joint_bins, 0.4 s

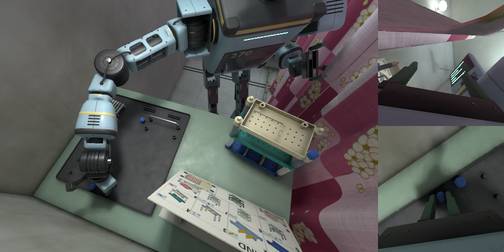R joints 119 72 -114 62 -95 59 -135, 515 -708 28, 21 -28 -94, -78 -63 2, 25. L joints -24 4 3 143 -12 52 104, 252 223 224, 55 -24 80, -81 9 58, 110. Torso joints 430. Base. Camera 682 -383 741, -45 6 -89, 20 98 -3

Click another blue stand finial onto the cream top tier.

129 128 128 129 127 130 128 1 128 128 128 128 128 128 128 255 128 128 128 128
